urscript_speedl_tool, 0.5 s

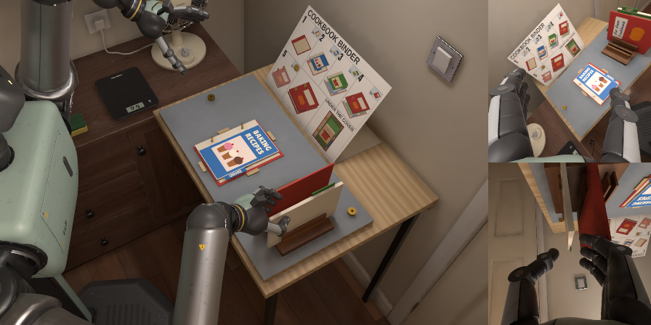R 77 975 574, 63 62 47, -56 -5 83, 33, tips 0 -26 145, 23 24 147, 0 25 146, -23 23 147. L -137 794 964, 75 66 4, -29 38 -88, 126, tips 0 76 145, 23 -74 147, 0 -74 147, -23 -74 147. Base. Camera 1195, 0 81 59, 100 0 0

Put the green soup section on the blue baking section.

speedl(in_tool([0.014, 0.001, 0.101, -0.02, 0.01, 0.00]), a=5) # right
rq_move(215) # right
set_thumb([0.000, 0.011, 0.000]) # right
set_index([0.000, -0.015, 0.000]) # right
set_middle([0.000, -0.012, 0.000]) # right
set_ring([0.000, -0.015, 0.000]) # right
speedl(in_tool([0.000, 0.000, 0.000, 0.00, 0.00, 0.00]), a=5) # left
rq_move(0) # left
set_thumb([0.000, 0.000, 0.000]) # left
set_index([0.000, 0.000, 0.000]) # left
set_middle([0.000, 0.000, 0.000]) # left
set_ring([0.000, 0.000, 0.000]) # left
set_base([0.000, 0.000, 0.000])
